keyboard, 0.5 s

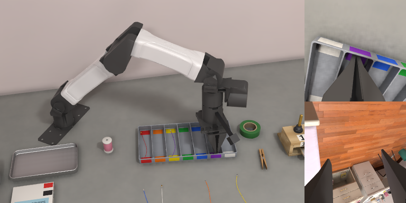R -383 791 359, 49 84 -25, 80 -32 50, 75. L 133 893 849, 2 100 -7, -98 0 -17, 2. Camera 1668, -4 63 77, 100 6 0

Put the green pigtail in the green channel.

L> a2 r26 w2 k1 e1 x1
